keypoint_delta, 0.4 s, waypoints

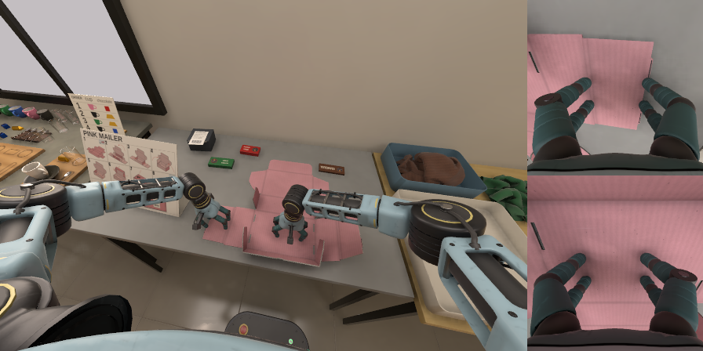R 96 667 302, 0 100 0, -99 0 17, 71, tips 19 -46 131, 19 41 131, -19 46 131, -19 -45 131. L -180 662 341, 18 98 -3, -97 19 17, 66, tips 19 43 131, 19 -39 131, -19 -39 131, -19 44 131. Base. Camera 1484, 0 75 66, 100 0 0

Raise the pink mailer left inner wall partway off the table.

R502511500506501498491500499t500499500i500506500m500501500r500497500 L506483500518498497490501502t500493500i500500500m500500500r500493500 B500500500
